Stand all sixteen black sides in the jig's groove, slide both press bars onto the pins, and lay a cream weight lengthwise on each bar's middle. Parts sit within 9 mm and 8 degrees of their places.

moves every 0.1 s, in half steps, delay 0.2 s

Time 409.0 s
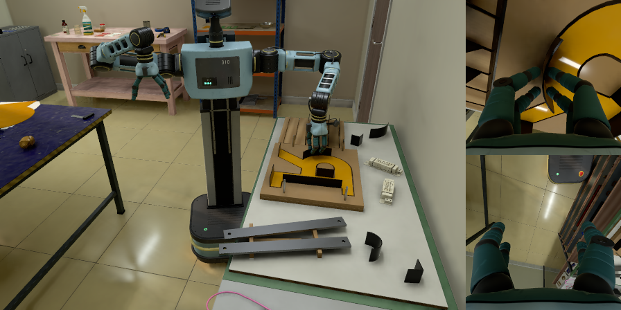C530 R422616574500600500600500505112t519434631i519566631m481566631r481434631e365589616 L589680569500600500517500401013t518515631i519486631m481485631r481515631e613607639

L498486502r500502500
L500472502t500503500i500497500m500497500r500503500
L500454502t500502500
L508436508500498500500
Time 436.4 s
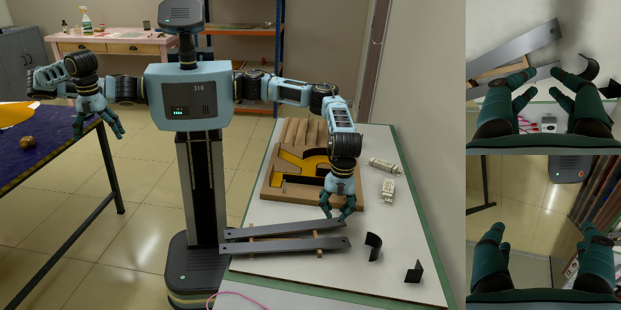C530 R397616483500600500600500503112t519434631i519566631m481566631r481434631e339589524 L574663439500600500596500472019t519518631i519482631m481483631r481517631e576605512

B557483498
B555483498
B552484498
B550485499
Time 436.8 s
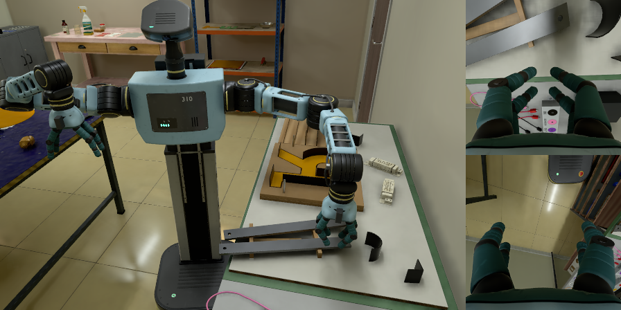C530 R389616458500600500600500503112t519434631i519566631m481566631r481434631e332589499 L567663413500600500596500471019t519518631i519482631m481483631r481517631e569605487

B546486499
B542487499
B538488499
B535489499
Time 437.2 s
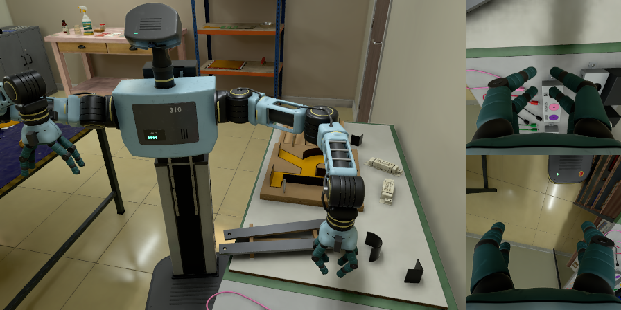C530 R383616437500600500600500503112t519434631i519566631m481566631r481434631e326589479 L560663391500600500596500471019t519518631i519482631m481483631r481517631e564605466

B530491499
B525492499
B521494499
B516495500
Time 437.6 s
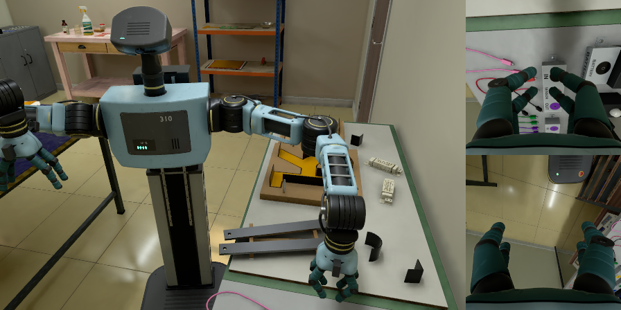C530 R379616423500600500600500502112t519434631i519566631m481566631r481434631e322589466 L556663376500600500596500471019t519518631i519482631m481483631r481517631e560605452

B510497500
B505498500
hold
hold
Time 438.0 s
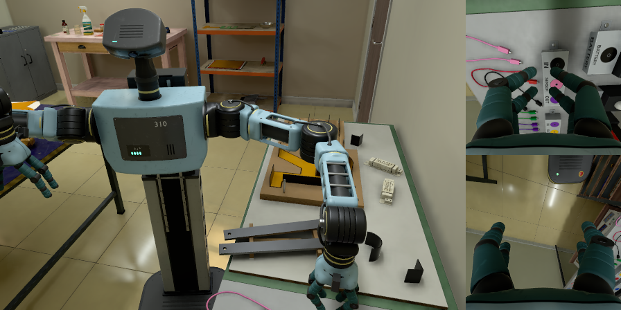C530 R377616417500600500600500502112t519434631i519566631m481566631r481434631e321589461 L554663370500600500596500471019t519518631i519482631m481483631r481517631e558605447

hold
hold
L500500500t500501500i500499500m500499500r500501500
L504498504500504500500m500498500r500502500
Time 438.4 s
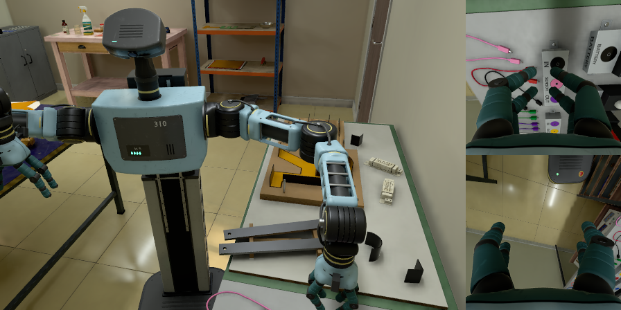C530 R377615417500600500600500502112t519434631i519566631m481566631r481434631e321589461 L554663370500600500596500471019t519518631i519482631m481483631r481517631e558605447

L510498508500506500500t500501500
L519498513500514500500r500501500
L529498517500520500500
L543498522500530500500
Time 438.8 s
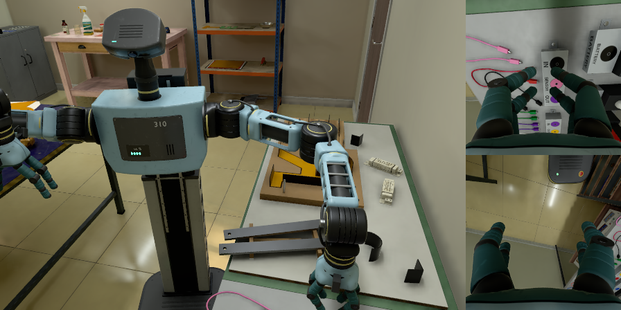C530 R377616417500600500600500502112t519434631i519566631m481566631r481434631e321589461 L555663371500600500595500468021t519519631i519482631m481481631r481519631e558605447

L553498528500538500500
L561500531500544500500
L566500535500548500500
L568500535500550500500
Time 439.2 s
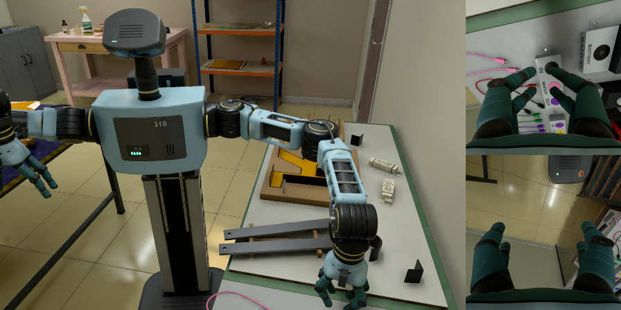C530 R377616417500600500600500502112t519434631i519566631m481566631r481434631e321589461 L562663374500600500588500453021t519519631i519481631m481481631r481519631e561605451

L570498537500550500500
L570498537500550500500
L570498537498550500500
L570498537498550498500
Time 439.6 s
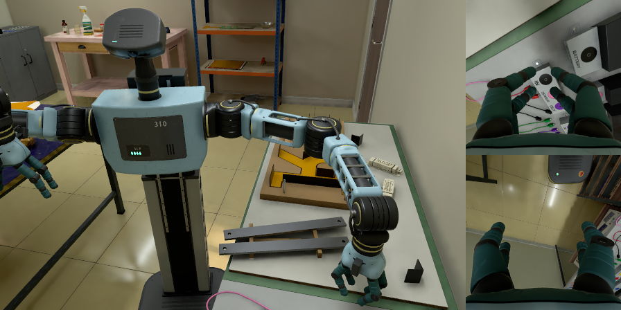C530 R377616417500600500600500502112t519434631i519566631m481566631r481434631e321589461 L573663379499600501572501430021t519519631i519481631m481481631r481519631e563605456

L570500535500550498500
L568498535500552498500
L568498535500552500500
L568498537500550500500
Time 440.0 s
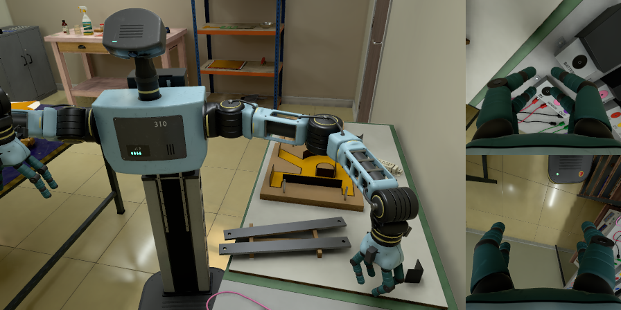C530 R377616417500600500600500502112t519434631i519566631m481566631r481434631e321589461 L585663385500600500549500413021t519519631i519481631m481481631r481519631e565606459

L570498537500550500500
L568498535500550498500
L566498535500548498500
L559500531500544498500
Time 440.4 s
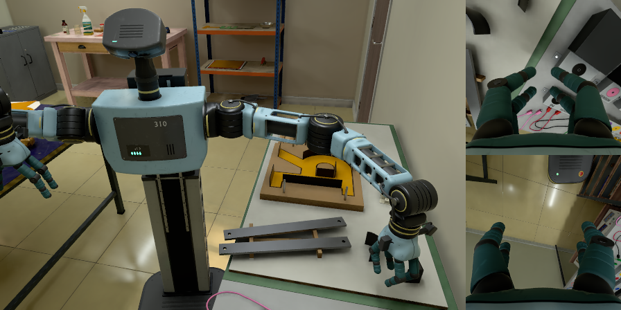C530 R377616417500600500600500502112t519434631i519566631m481566631r481434631e321589461 L596663390499600500523501403021t519519631i519481631m481481631r481519631e565606460

L549502526500538500500
L537502522500528500500
L527502515500520500500
L518504511498512498500
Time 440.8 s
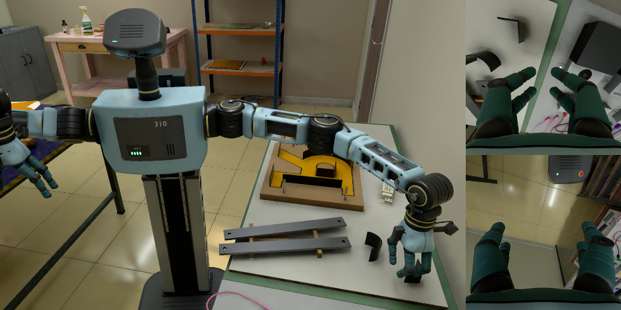C530 R377616417500600500600500502112t519434631i519566631m481566631r481434631e321589461 L606663395499600501499501400021t519519631i519481631m481481631r481519631e565606459

L510504506498508498500
hold
L500500504
hold
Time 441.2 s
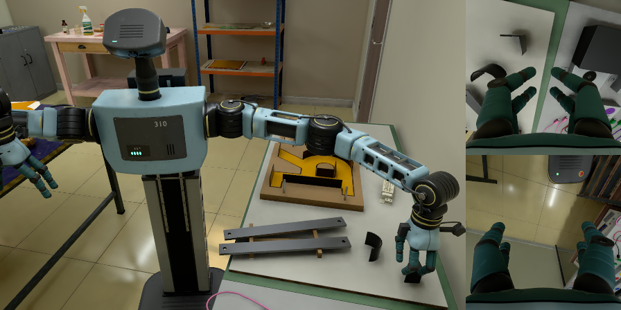C530 R377616417500600500600500502112t519434631i519566631m481566631r481434631e321589461 L609664396500600500492500400021t519519631i519481631m481481631r481519631e565606459

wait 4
L496498502
hold
hold
hold
L502502508
L507508516
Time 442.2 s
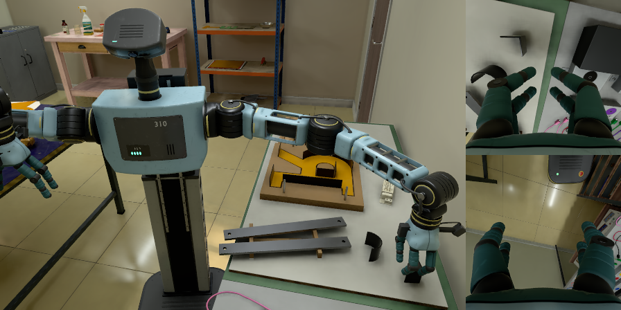C530 R377616417500600500600500502112t519434631i519566631m481566631r481434631e321589461 L609664397500600500491500400021t519519631i519481631m481481631r481519631e565606460

L517518531
L524530545
L532548555
L532564555500502500500
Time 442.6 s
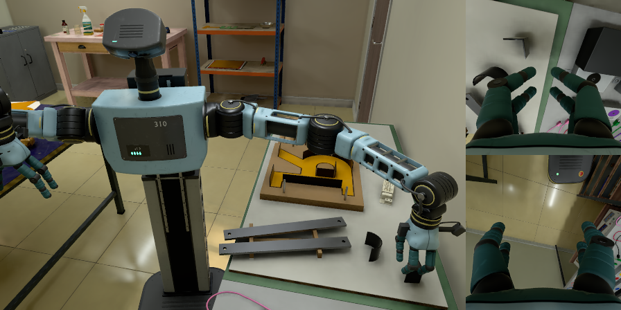C530 R377616417500600500600500502112t519434631i519566631m481566631r481434631e321589461 L611667400500600500491500400021t519519631i519481631m481481631r481519631e566607462

L522568541
L513564525t500495500i500505500m500506500r500495500
L504550510
L500534504t500495500m500506500r500495500
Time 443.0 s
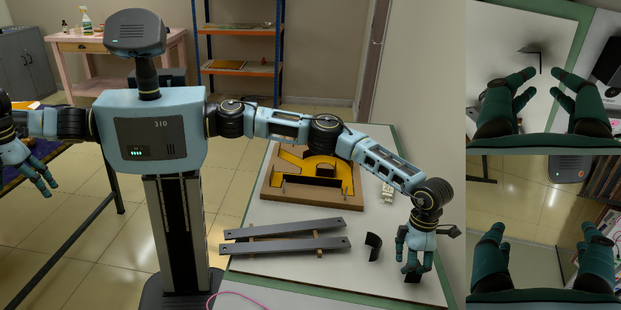C530 R377615417500600500600500502112t519434631i519566631m481566631r481434631e321589461 L615678407500600500490500400020t519518631i519482631m481482631r481518631e567610465

L498518502t500495500i500505500m500506500r500495500
Lt500495500i500505500m500506500r500495500
Lt500495500m500506500r500495500
Lt500495500i500505500m500506500r500495500
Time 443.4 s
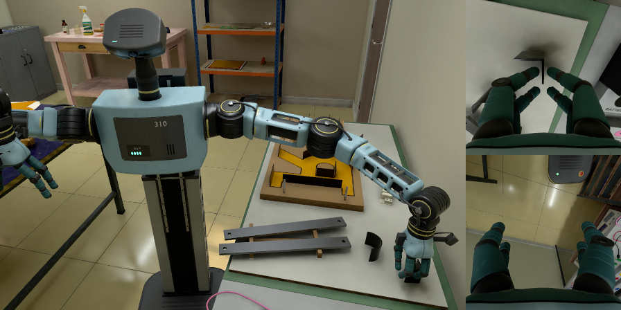C530 R377616417500600500600500502112t519434631i519566631m481566631r481434631e321589461 L616682407500600500490500400007t519511631i519488631m481489632r481512631e567611464

Lt500495500i500505500m500505500r500495500
Lt500496500i500505500r500495500
Lt500496498i500506497m500507497r500494497
Lt500492495i500513493m500514492r500487493
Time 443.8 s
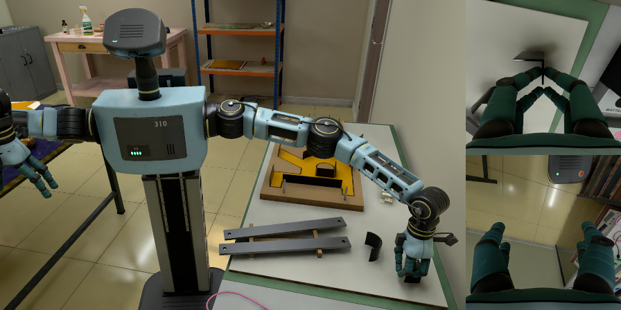C530 R377616417500600500600500502112t519434631i519566631m481566631r481434631e321589461 L616682407500600500490500400000t519507632i519491632m481494632r481508632e567611464

Lt500488493i500519489m500519488r500482489
hold
Lt500488494m500519489r500482490
hold
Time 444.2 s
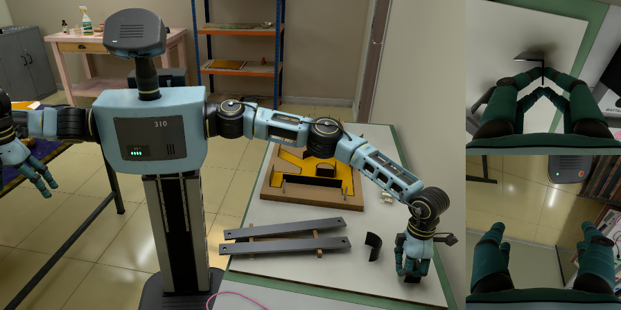C530 R377616417500600500600500502112t519434631i519566631m481566631r481434631e321589461 L616682407500600500490500400000t519506630i519493631m481495630r481506630e567611464

hold
L498490502
L498480502
L498464502
L498450502
L498430502
L496416504
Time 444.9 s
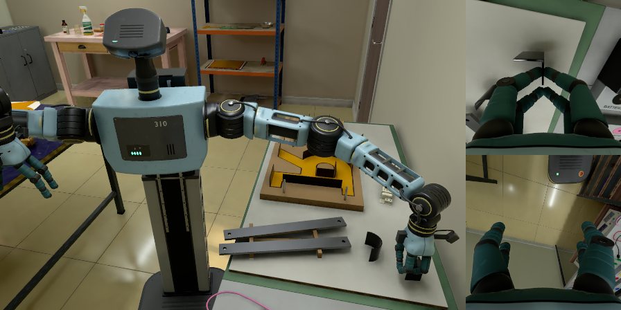C530 R377616417500600500600500502112t519434631i519566631m481566631r481434631e321589461 L616678407500600500490500400000t519506630i519493631m481495630r481506630e567610465

L484410503500502500500
L466414502500506500500
L432432503502512500500
L400450504502518500500
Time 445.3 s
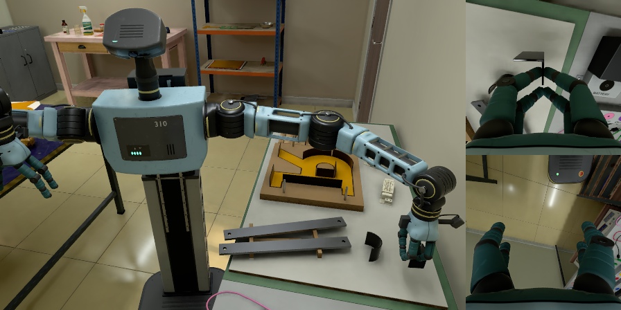C530 R377616417500600500600500502112t519434631i519566631m481566631r481434631e321588461 L614665407500600500489500401000t519506630i519493631m481495630r481506630e568606470

L374470504502524500500
L358484506500526502500
L352494505500528502500
L350498507500528502500
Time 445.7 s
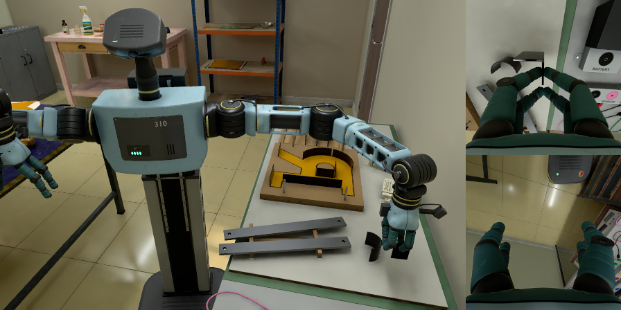C530 R377616417500600500600500502112t519434631i519566631m481566631r481434631e321588461 L596658407501600500478500402000t519506630i519493631m481495630r481506630e570605480

L348500505502530502500
L348500505502528504500
L348500505502528504500
L350500505500528504500
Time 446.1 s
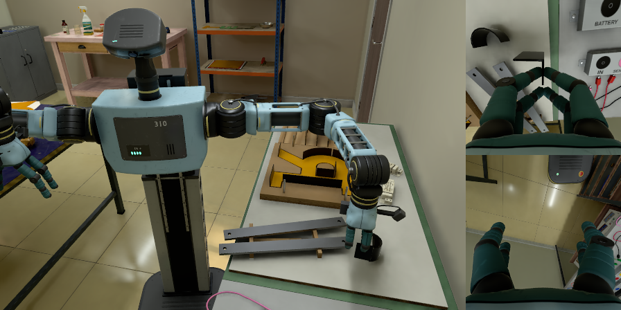C530 R377616417500600500600500502112t519434631i519566631m481566631r481434631e321588461 L572658408502600500463501407000t519506630i519493631m481495630r481506630e570604484

L350500505500530504500
L350502505500530502500
L348502505502530502500
Re500502500 L348502507502528502500e493500438
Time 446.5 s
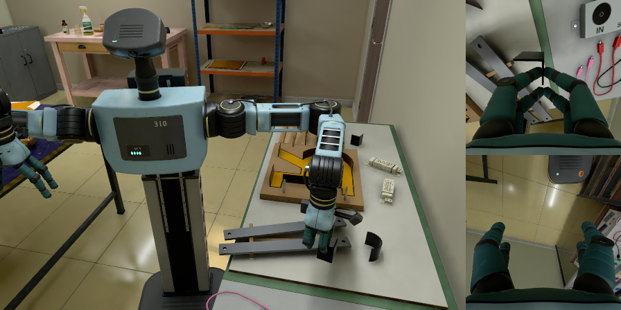C530 R377616417500600500600500502112t519434631i519566631m481566631r481434631e321588461 L549658408501600500449500414000t519506630i519493631m481495630r481506630e570604481

L348500507502528504500
L350498505500528502500
L350500505500528502500
L350500505500528502500
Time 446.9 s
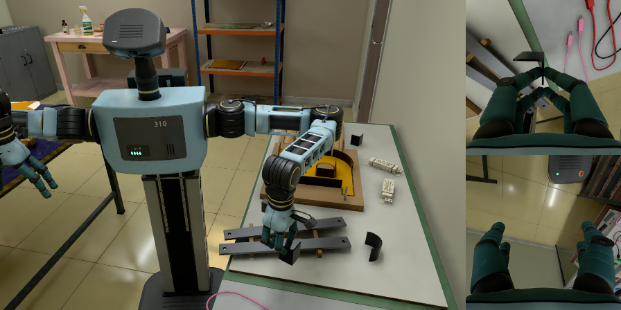C530 R377616417500600500600500502112t519434631i519566631m481566631r481434631e321589461 L524658408501600500436501423000t519506630i519493631m481495630r481506630e569604471

L350502505502528502500
L350500507502530502500
L350500507502530502500e429498383
L350500507500528504500e419496388
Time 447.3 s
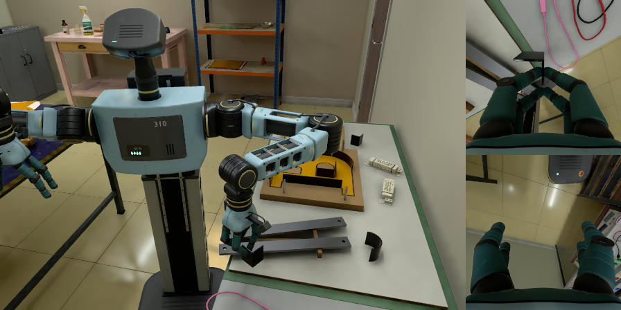C530 R377616417500600500600500502112t519434631i519566631m481566631r481434631e321589461 L501658409501600500424501434000t519506630i519493631m481495630r481506630e562605453

L354500505500528504500e410494398
L362502506500526502500
L380502507500522502500
L400500506500518502500
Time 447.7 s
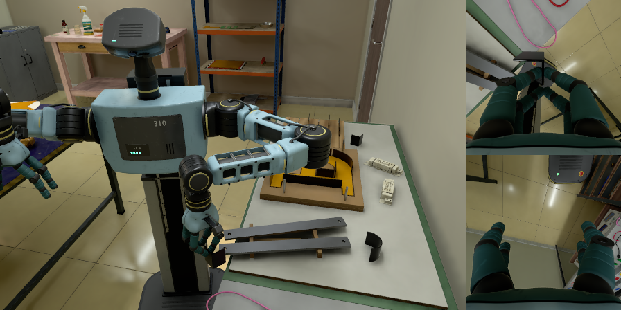C530 R377616417500600500600500502112t519434631i519566631m481566631r481434631e321588461 L477658409501600500415501447000t519506630i519493631m481495630r481506630e549604436

L426500505500514502500
L450500504500510502500
L472500505
hold
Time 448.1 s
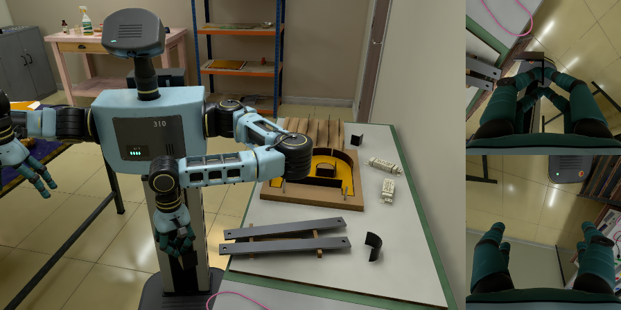C530 R376616417500600500600500502112t519434631i519566631m481566631r481434631e321589461 L464658409501600500411501455000t519506630i519493631m481495630r481506630e538604428

hold
L500500502500500502500
hold
hold
B498501504
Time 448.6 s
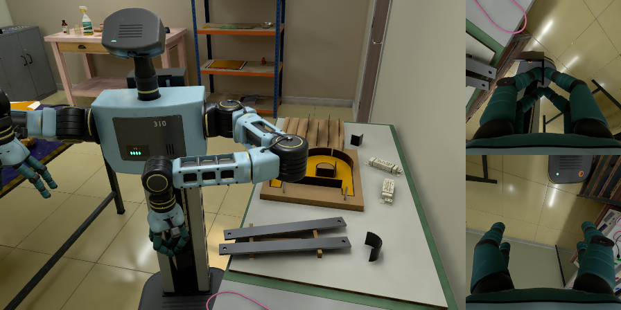C530 R377616417500600500600500502112t519434631i519566631m481566631r481434631e321589461 L462658409500600500410500456000t519506630i519493631m481495630r481506630e536604427

B494502515
B487504530
Lt500489495i500519490m500518490 B481507545
B476509557
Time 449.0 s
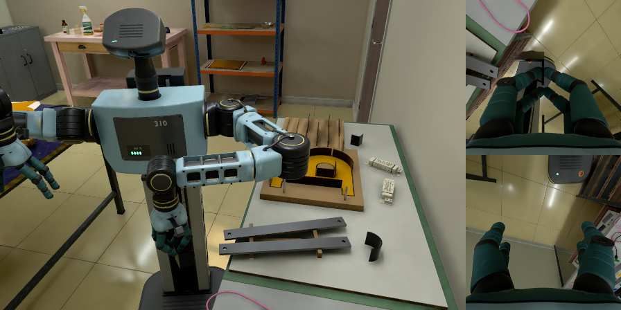C530 R381616416500600500600500507112t519434631i519566631m481566631r481434631e324589458 L466658412500600500412500452000t519506630i519493631m481495630r481506630e540604434

B472509565
B470509569
B470510570
B472509566
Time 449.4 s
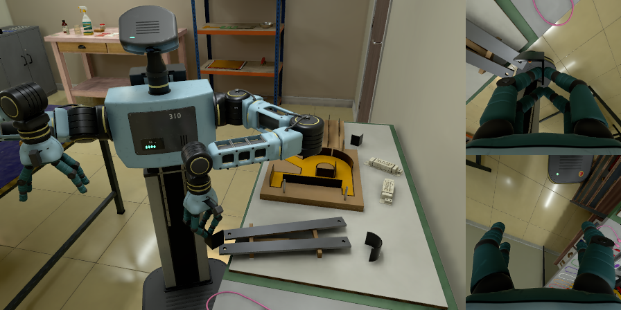C530 R402615419500600500597500525112t519434631i519566631m481566631r481434631e337589449 L487658431500600500423500436000t519506631i519493631m481495630r481506630e555604465

B476508558
B481507547
B486505533
B493502517
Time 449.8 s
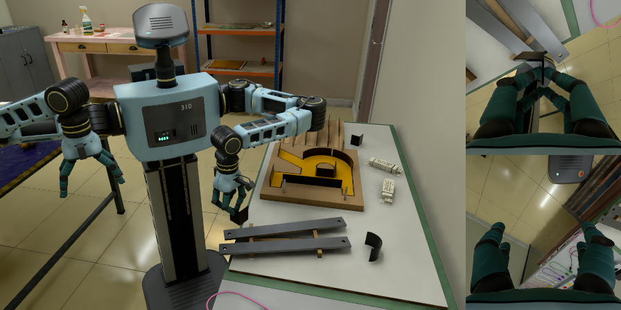C530 R420615424500600500591500542112t519434631i519566631m481566631r481434631e352589442 L501658451500600500436500424000t519506631i519493631m481495630r481506630e563604496

B497502509
B495506516
B489511531
B484516547
